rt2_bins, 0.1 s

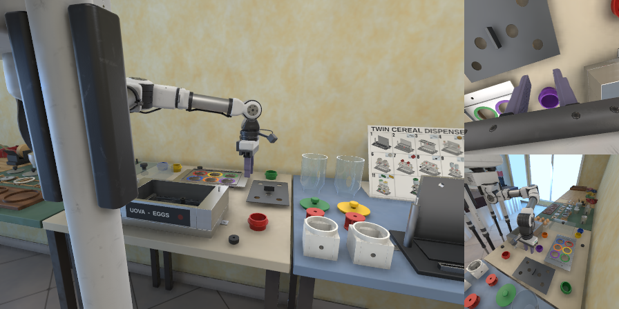R 739 -211 109, 0 0 -100, -100 5 0, 36. Base. Camera -71 -345 370, 94 23 -23, 24 -97 1

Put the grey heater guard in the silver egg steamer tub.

0 141 116 124 128 128 132 172 128 128 128
